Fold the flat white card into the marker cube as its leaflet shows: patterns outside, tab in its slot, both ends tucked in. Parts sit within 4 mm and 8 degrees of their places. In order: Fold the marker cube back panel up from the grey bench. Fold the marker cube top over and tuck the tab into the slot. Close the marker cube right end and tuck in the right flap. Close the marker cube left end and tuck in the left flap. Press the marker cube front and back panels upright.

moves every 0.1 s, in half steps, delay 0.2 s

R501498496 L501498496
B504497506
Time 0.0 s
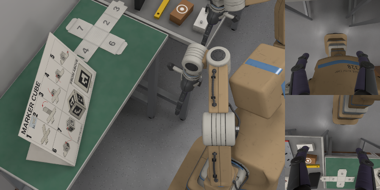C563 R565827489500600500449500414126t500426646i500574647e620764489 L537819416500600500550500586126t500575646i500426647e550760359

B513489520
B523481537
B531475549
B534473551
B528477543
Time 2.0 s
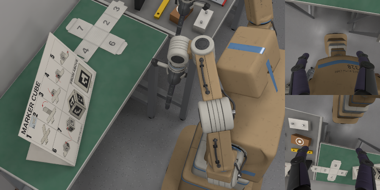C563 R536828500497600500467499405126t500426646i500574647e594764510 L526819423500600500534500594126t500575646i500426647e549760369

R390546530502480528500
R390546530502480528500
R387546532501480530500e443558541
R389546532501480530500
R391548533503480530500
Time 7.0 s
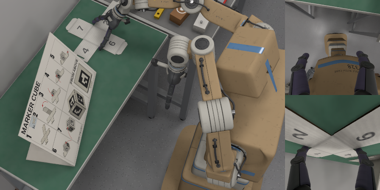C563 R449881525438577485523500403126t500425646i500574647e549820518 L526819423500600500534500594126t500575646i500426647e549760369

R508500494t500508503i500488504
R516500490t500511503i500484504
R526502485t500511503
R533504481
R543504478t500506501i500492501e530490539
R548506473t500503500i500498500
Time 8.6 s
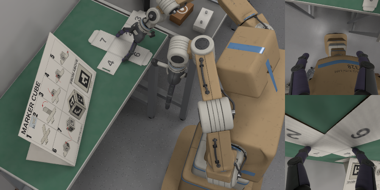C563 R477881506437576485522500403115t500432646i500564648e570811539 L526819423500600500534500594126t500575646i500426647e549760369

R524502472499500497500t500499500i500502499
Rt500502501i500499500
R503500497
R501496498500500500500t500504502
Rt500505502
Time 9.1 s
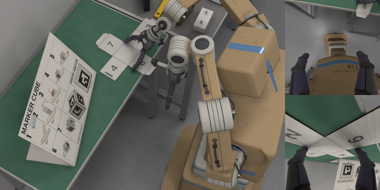C563 R485881497437576486522500402126t500425645i500572646e571808539 L526819423500600500534500594126t500575646i500426647e549760369

hold
Rt500504501
Rt500504501
hold
R503500497
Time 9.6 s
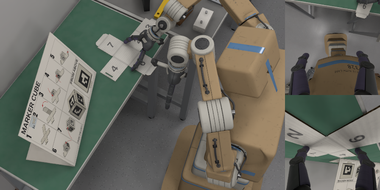C563 R485881497437576486522500402126t500428646i500571647e571808539 L526819423500600500534500594126t500575646i500426647e549760369

R504502493
R509504486497500497500
R519502466498500493500
R531502447499500489500
R534502433500502487500
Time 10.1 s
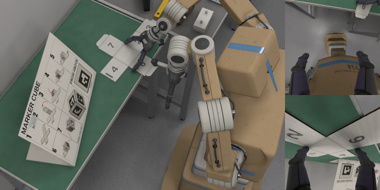C563 R486881496438577486522500403126t500427645i500571647e570808539 L526819423500600500534500594126t500575646i500426647e549760369

R529502429500502485500t500506502
R522500425500500487500
R515500425499500491500t500507502e460482448
R510502436t500508502
R507502445
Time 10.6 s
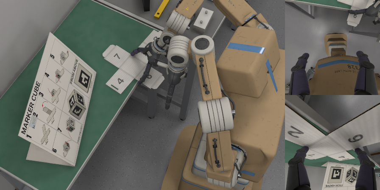C563 R493881479445582488522500402126t500426645i500571647e563803529 L526819423500600500534500594126t500575646i500426647e549760369

R505502466
R503502484t500507502
hold
Rt500507503
R502500494t500505503i500503500
R502494494t500504503
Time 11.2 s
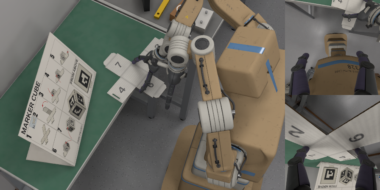C563 R494881471445583488521500402126t500428645i500571647e557800522 L526819423500600500534500594126t500575646i500426647e549760369

R501486496
R494484506496508505500t500503502
R485488520498518512500t500500501
R490496520499516510500t500496498
R496502505t500495498
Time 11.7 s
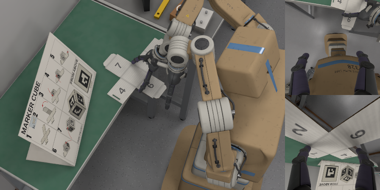C563 R493879472443582489517499402126t500431648i500574647e558800522 L526819423500600500534500594126t500575646i500426647e549760369

R501502498t500496498
hold
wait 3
R500498500
hold
hold
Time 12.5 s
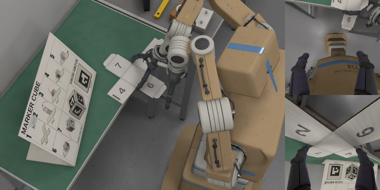C563 R491880474440580492513500401126t500426646i500574647e558801522 L526819423500600500534500594126t500575646i500426647e549760369

hold
R501504498t500501501i500498501
R503510499t500505502i500492503
R508506494502492494500t500502500i500497501
R516500490501486490500t500504501i500493502
R519500487502482488500t500508503i500490503
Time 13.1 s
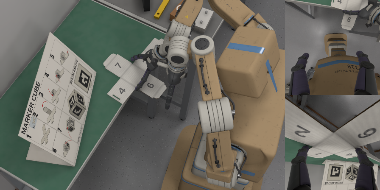C563 R491881474440580492513500401126t500427647i500572647e557802523 L526819423500600500534500594126t500575646i500426647e549760369

R518498489502484488500t500510503i500488503
R511498491501490490500
R506500495t500509502
Rt500504501i500499500
hold
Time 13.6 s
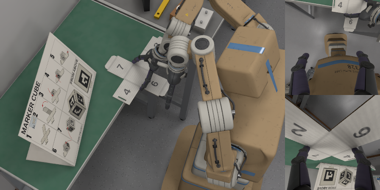C563 R495881472449585487524500403117t500429647i500563650e558801523 L526819423500600500534500594126t500575646i500426647e549760369

R503500497t500505501
R503496497t500503500i500501499
R503490497t500499500i500506498
R503478497t500496499i500509497
R501466498t500495499e511480499
R501456498e513474498
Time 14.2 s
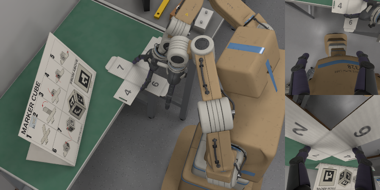C563 R495880472449585487525500403118t500431647i500565649e559800523 L526819423500600500534500594126t500575646i500426647e549760369

R501454498e513476498
R501470498e509484499
Ri500501500
R501496498
hold
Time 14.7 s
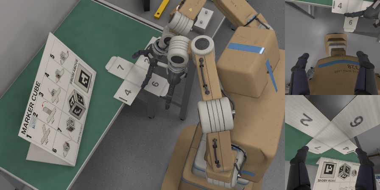C563 R495872472449585487525499403126t500426646i500573647e562794522 L526819423500600500534500594126t500575646i500426647e549760369

hold
R503490497e496508507 L503492497e499494502
R503480499e494508511 L503480497e502484501
R501468498e494500511 L503468497e503470499
R501458498e495490509 L503458497e504460499
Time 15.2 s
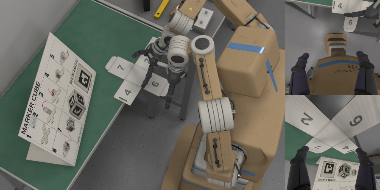C563 R495870472449585487525500403126t500426646i500574647e561795523 L526818423500600500534500594126t500575646i500426647e549760369

R503448499e496482507 L501450498e511454499
R503444499e498476506 L501444498e515456507
R501446496e497474503 L503446497e512458508
R501450496e497472501 L503452499e506458502
R501454498e497472501 L501456498e503456499
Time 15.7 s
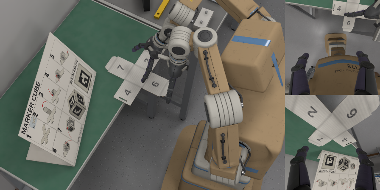C563 R495858472449585486525499403126t500426646i500574647e561791525 L526806422500600500534500594126t500575646i500426647e552749369

R501458498e497474501 L501458496e500456494
R501456498e497472501 L501456496e500456494
R501456496e497470501 L501454496e501456496
R503454497e497470501 L503454499e501456498
R503454499e497470501 L503456499e501456498
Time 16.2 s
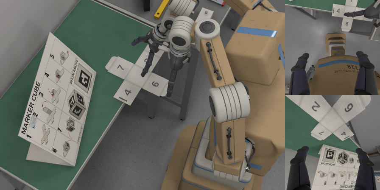C563 R495847472450585487525499403126t500426646i500574647e560783525 L526794422500600500534500594126t500575646i500426647e554738368

R503456499e497472501 L501458496e499458497
R501456498e497472501 L501456496e500458500
R501454496e497470501 L501454498e502458501
R501458498e497472501 L503458499e500458500
R501456498e496474501 L503458497e500458500
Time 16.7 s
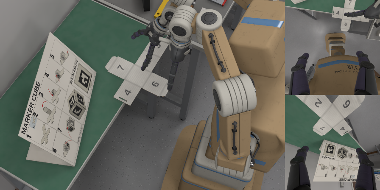C563 R495835472450585486525499403126t500426646i500574647e560775525 L526783423500600500534500594126t500575646i500426647e555726367

R503458499e496476501 L501458496e498458499
R503466497e496480501 L501464498e492458498
R501476496e496490501 L501476498e488466498
Re496504501
hold
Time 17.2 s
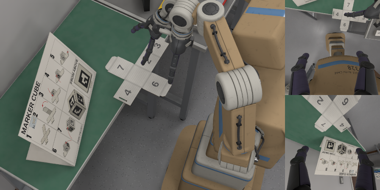C563 R495827472450585486525499403126t500426646i500574647e559768525 L526774423500600500534500594126t500575646i500426647e555715366

R503496499
hold
hold
R514514502491510501500 L497512503502490494500t500496500i500505500
R523532505482520503500 L490528512504478487500t500488500i500512500
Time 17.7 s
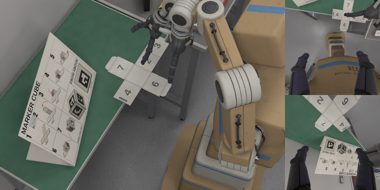C563 R495825472450585487525499403126t500426646i500574647e558767525 L525773423500600500534500594126t500575646i500426647e554713366

R529540507479524502500 L483546520507466479500t500488500i500512500
R529540509479524502500 L480556523508456475500t500490500i500511500
R529540507480524502500 L480562525508452473500t500493500i500511500
R529540507480524502500 L480562525510452474500t500495500i500511500
R530538505479524502500 L480562523510452474500t500495500i500511500
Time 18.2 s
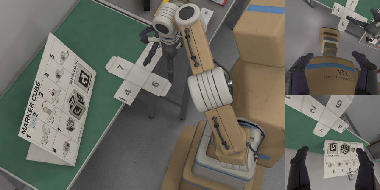C563 R500835474445582483507484402126t500426646i500574647e562775532 L522784428515599506507493600104t500561646i500440647e539717366

R531540508479524500500e530534524 L480562523510452474500t500494500i500511500
R531540508481522500500e531538527 L480564525510452474500t500493500i500511500
R529538507480522502500e535544523 L480562525510454474500t500492500i500511500
R529540507479524502500 L480564525511452472500t500492500i500512500
R529540507480524502500 L480562523511452472500t500492500i500511500
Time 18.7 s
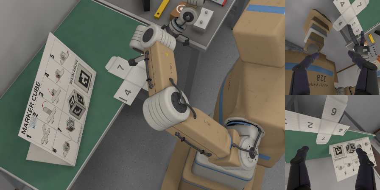C563 R508846477441578481486466407126t500426646i500574647e569786538 L516801436532591525461489592078t500551646i500457647e514733362

R530540505480524502500 L482562524510454474500t500492500i500505500
R530540505479524502500 L482564524508452473500t500492500i500505500
R529538507479524502500 L482564524508452473500t500489500
R529540507480524504500 L481564526510452474500t500498500i500506499
R529540507480524504500 L481564526510452474500t500490498i500517496
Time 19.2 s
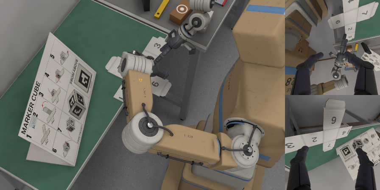C563 R515857479435574480467450420126t500426646i500574647e580798544 L511818443538580547425497566054t500539646i500468647e499755355

R529538507480522502500 L481562526510452474500t500497499i500504499
R529538507480522502500 L482562524510454474500t500488498i500510497
R529538507478524504500 L482564524510452474500t500500501i500491502
R529540507478524504500 L481564526510452474500
R527538507480524504500 L483564526510452474500e505576491
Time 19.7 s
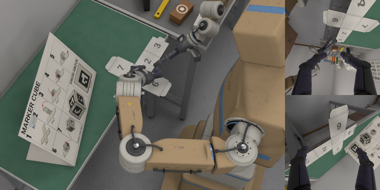C563 R521867481431570481454438437126t500426646i500574647e597811546 L506834450532567566406513533035t500530645i500478645e494778348

R527538508480524504500 L483562526510452474500
R527540508480524504500 L483562526510452474500
R527540508480524504500 L483562526510452476500
R529542507480526504500e529530480 L484566531508454475500
R527548508480526504500 L489570543508464482500
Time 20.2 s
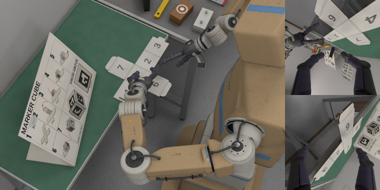C563 R529880484426565485442426464126t500426646i500574647e613821544 L500853459512554583408538489044t500531646i500470647e496799346

R524562510482524503500 L494576553506476489500
R513584511484520503500 L498566552
R503596509487516502500 L501550544502496501500
R500566506 L502526526
L503506509
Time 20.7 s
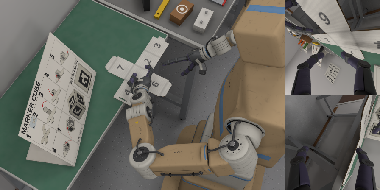C563 R534897487422562490439421490126t500426646i500574647e619829537 L497871471500550586419550470044t500531646i500470647e502816355

hold
R501496496
L501496498
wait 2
L501494496
hold
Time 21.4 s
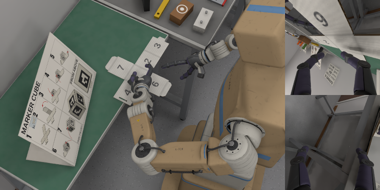C563 R534903488422561490439421492126t500426646i500574647e619833534 L497873473499550587418550470044t500531646i500470647e504819360

hold
hold
R486498506 L501510496
R468498515 L502524494
R458496520 L501524496
R457494522 L503516497
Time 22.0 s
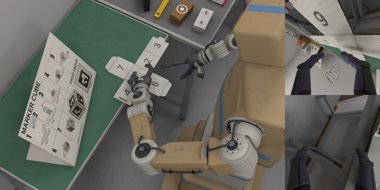C563 R534903488422562490439421492126t500426646i500574647e618833534 L497873473499550587418550470044t500531646i500470647e504819359

R472490516 L503510497
R489486507500500500500 L505512497
R499476502 Lt500504501
R504468501e497482516 Lt500506501
R506462506500498500500
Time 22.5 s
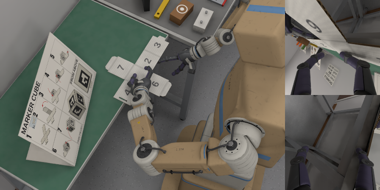C563 R524902493422561490439421492126t500426646i500574647e614831536 L496877473498549587418549470040t500527645i500470647e505821360

R508456515500496500500 Lt500507501
R509446519501492498500 Lt500508502
R510436522501488498500i500503499 Lt500508502
R510422522499484497500 Lt500509502
R507410517499482497500i500504498 Lt500509502
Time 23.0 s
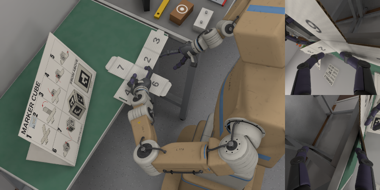C563 R526892496422562489439422490126t500426646i500572647e616823542 L496877473498549587418549470041t500528645i500470647e505821360

R500404506501478498500 Lt500510502
R489402494501474498500 L506510495
R478416478501470498500 Lt500511502
R468432463501468498500
R460456454501468498500i500502499 Lt500511502
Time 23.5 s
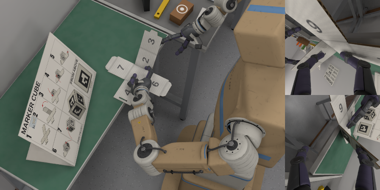C563 R526870499426563476440423480126t500426646i500574646e619805551 L497877473498549587418549470042t500529645i500470647e505821360

R457474451501470498500 Lt500512503
R459486443498480499500e432512491
R465496439i500501500 Lt500513503
R469508444 Lt500513502
R472520449i500500501
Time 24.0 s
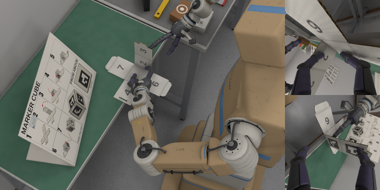C563 R518860489435564459446423466126t500426646i500575646e605804551 L497877473498549587418549471042t500529646i500470647e505821360

R471530457i500499501 Lt500514501i500498500
R471538466
R471540480i500496501 Li500496501
R471538493 Li500495501
R473528500i500495501 Lt500515501
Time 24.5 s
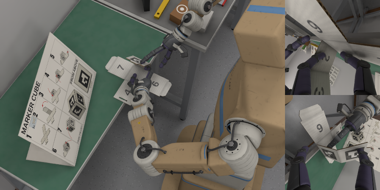C563 R509866475435564458447423466126t500426646i500577646e593813545 L497877473498549587418549471040t500529646i500473646e505821360

R478520504i500496502 Li500494501
R489508503i500496502
Ri500496502 Lt500515502i500494501
R501498498 Li500494501
Li500494501
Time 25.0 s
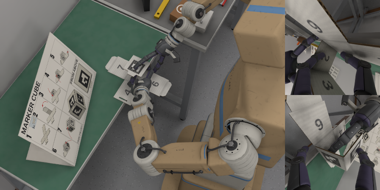C563 R502873475435564458447423466126t500426646i500575646e590817541 L497877473498549587418549471042t500530645i500471646e505821360

Ri500496501 Li500493501
hold
Ri500497501
hold
Ri500499501 Lt500510503i500498501
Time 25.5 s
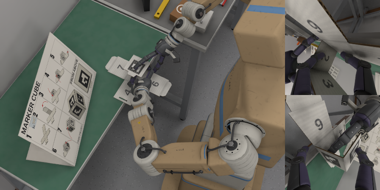C563 R502873475435564458447423466126t500426646i500573647e590817541 L497877473498549587418549471043t500530645i500470646e505821360

R502500501 L504498493t500493502i500511501
L506480487t500490501i500512500e487482489
R503502503 L504470459i500510499
R505500504i500498501 L504470422t500486495i500517494
R506500502 L505480399501500498500t500497499i500502499
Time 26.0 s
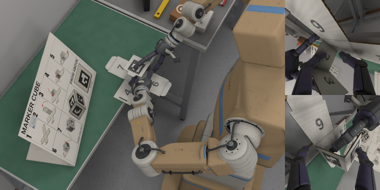C563 R502873476435564458446423466126t500426646i500574647e590817541 L497875471498550587418549470028t500523647i500478647e504820359

R504500501i500497501 L502486394501498498500t500495498i500507498
L501494418507490483500t500503502i500496503
R502500501i500496501 L498504445517480466500t500498500i500504500
Ri500496501 L498512466523472455500t500502502i500497502
R503500499 L497512470523470453500t500501501
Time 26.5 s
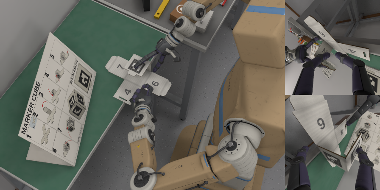C563 R503874477435564458446423466126t500426646i500575646e591817542 L498872449497547588424556467014t500516645i500485646e503817336

L498512472523470453500
L499512470524468451500e538534474
Ri500496502 L499512470524468451500i500499500
L499512470524468451500
L500514475525470453500
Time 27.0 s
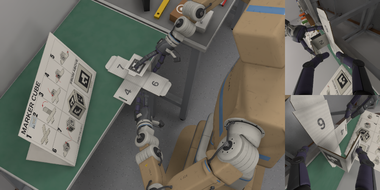C563 R503874477435564458446423466126t500426646i500574646e591817542 L497875442490533594461586466017t500517646i500484647e513826326

L500516479527470460500
L502526494534470477500
Ri500497501 L504540514540470498500
L501536530534478506500
L494516538
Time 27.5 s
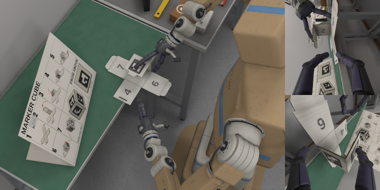C563 R503874476435564458446423466126t500426646i500573647e591817541 L495879437474515595503599485017t500517646i500483647e526837324

L488500544503496503500
L484496545
L490498532
Ri500498500 L496498511500500500500
hold
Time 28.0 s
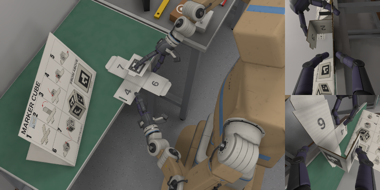C563 R503874477435564458446423466126t500426646i500573647e591817541 L492883448464500593500600500017t500517646i500483647e534847340

hold
Ri500498501 L503496499
hold
Lt500494500i500505500
Ri500498501 L500500500
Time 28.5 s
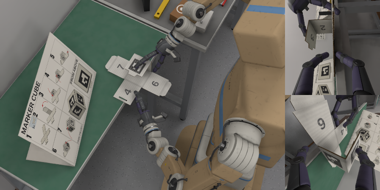C563 R503874477435564458446423466126t500426646i500574646e591817541 L492883448464500593500600500017t500517646i500483647e533847341

L499502502t500494500i500505500
L499500502497500501500t500494500i500506500
Lt500494500i500505500
Lt500494500i500506500
L503496497497500503500t500500499i500506500
